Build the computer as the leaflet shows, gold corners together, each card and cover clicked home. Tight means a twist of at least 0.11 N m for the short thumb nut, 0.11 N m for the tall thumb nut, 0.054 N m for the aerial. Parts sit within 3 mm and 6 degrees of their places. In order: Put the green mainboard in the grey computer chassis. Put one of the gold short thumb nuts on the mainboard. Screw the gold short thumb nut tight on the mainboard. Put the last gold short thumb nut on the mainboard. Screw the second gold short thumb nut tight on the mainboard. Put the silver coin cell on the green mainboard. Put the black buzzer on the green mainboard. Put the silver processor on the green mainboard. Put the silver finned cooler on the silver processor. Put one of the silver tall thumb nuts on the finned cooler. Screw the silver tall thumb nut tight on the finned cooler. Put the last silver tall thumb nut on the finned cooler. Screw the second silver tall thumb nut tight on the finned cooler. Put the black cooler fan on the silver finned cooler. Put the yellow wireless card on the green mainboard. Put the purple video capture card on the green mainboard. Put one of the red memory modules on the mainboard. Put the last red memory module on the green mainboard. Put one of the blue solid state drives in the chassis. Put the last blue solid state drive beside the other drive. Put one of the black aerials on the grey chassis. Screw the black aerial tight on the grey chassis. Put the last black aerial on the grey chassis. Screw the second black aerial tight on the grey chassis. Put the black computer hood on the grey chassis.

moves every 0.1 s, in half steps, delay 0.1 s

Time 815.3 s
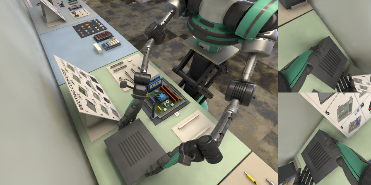C552 R490640317527533410430571505031t556604574i527645595m504655600r482646595l460624584e517603442 L505641297428533561524429566033t555396574i527353593m504343598r482353594l460377584e602622348

Rm499492509 Li501507508r502508509l500502503
R517494490l501498503 L490496516m499508509
R517480490m500492509r500494506e496494500 L490484518i500506507m499508509r501507508
R519462489r500494507l501497503e487482501 L490468518i500506507m499509510r501508509l499501501
R519448489i500495505m500491509e484476503 L491454519i500506507l499500501
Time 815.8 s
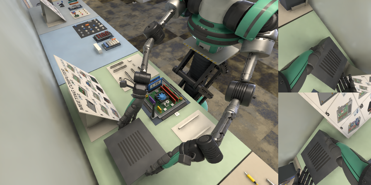C552 R489639318526534410430571506030t556604574i527645596m504655601r482646596l460624585e516603442 L505640297428533561523429566031t555396574i527355595m504345599r482354596l460378586e602621348

R521444493l500498502e483476506 L490448522i500507507m500510511
R521434497i500495505m500491509r501494507e481484511 L491438528r502508509
R520424500i500494506e482486513 L490430531i500507507m500510511r502509509l500499499
R520418504l501498502e481484515 L492424535i500508508m500510511r501508508l501500500
R520412504r501494507e481480515 L490418535m499510511l500498498
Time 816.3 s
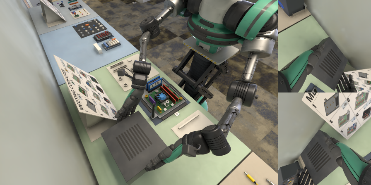C552 R489624320526534410430571507030t556604574i526644596m504654601r482646597l460623585e510596445 L505625299428534561523429566030t555396574i527356596m505346601r482355597l460377585e602619346

R520412506i500494506m500491509e482478513 L491416537m499510510
R520414504i500494507 L491418537i500508508m499509509l500499499
R520412504i500493507m500491510r501493507l501498503 L491416537
R519414507 L492420539m500510510r502507507
R518414511i500494507 L490422544
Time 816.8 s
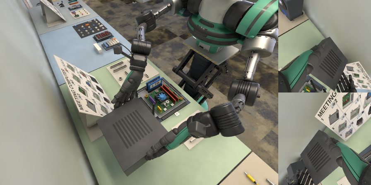C552 R490604325526534410430571507029t556604574i526643597m504654602r482645597l460623585e505589448 L505604304428534560522429567030t555396574i527357597m504346602r482355598l460376584e600614343

R520420519i500494507l501498502 L489424553l500500499
R519430533i500494506m500492508e476486535 L491434566m499510510
R519442546 L490446579r501507507
R518458558m501492508r502494507 L491462590l500499499
R519476566m501491508 L490478597
